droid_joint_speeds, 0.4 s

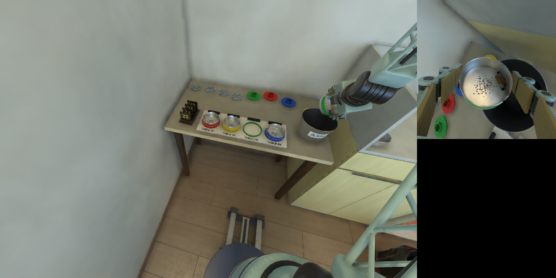R joints 14 33 127 0 -25 60, 838 -205 220, 68 -17 -71, -72 -34 -61, 98. Torso joints 155. Base. Camera 53 230 758, 60 16 -79, 26 -97 0

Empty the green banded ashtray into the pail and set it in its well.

[0.00, 0.01, 0.03, -0.02, -0.07, 0.37, 0.50, 0.000, 0.000, 0.000, 0.000]
